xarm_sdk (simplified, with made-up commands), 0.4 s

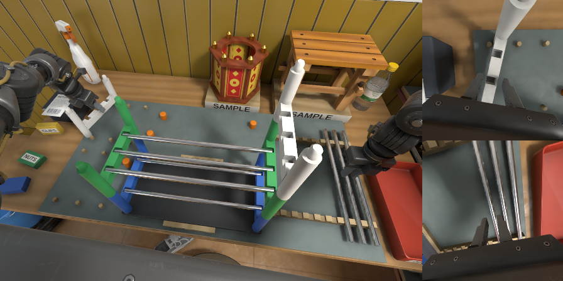R 483 -389 116, 0 0 -100, 1 -100 0, 20. L 660 583 93, 28 -8 -96, -24 -97 1, 43. Base. Head 9 54. Camera 122 11 716, 58 9 -81, 15 -99 0
right.set_servo_cartesian([482.7, -388.6, 116.1, 179.9, 0.1, 0.7])
right.set_gripper_position(155)
left.set_servo_cartesian([660.4, 582.9, 92.6, 179.6, -16.9, -13.9])
left.set_gripper_position(334)
base.move(0.0, 0.0, 0.0)
head.move(8.6, 54.4)

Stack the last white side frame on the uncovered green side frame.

right.set_servo_cartesian([482.8, -388.5, 116.0, 179.9, 0.1, 0.7])
left.set_servo_cartesian([661.4, 583.3, 73.6, 179.8, -17.1, -13.9])
